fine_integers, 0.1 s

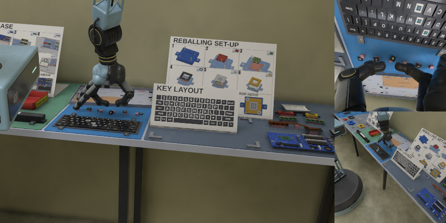R 370 545 37, 9 21 -97, -98 17 -6, 21, tips 0 -23 157, 30 125 157, 0 21 160, -30 125 157. Camera 330 -729 501, 18 92 -35, 98 -17 6
36957,54520,3727,-18964,22324,1443,2104,0,-2317,15741,3034,12487,15683,0,2117,15990,-3034,12458,15675

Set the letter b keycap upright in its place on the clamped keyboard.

36915,54351,3707,-17800,22966,1729,2132,0,-2348,15752,3034,12479,15692,0,2127,15982,-3034,12463,15669
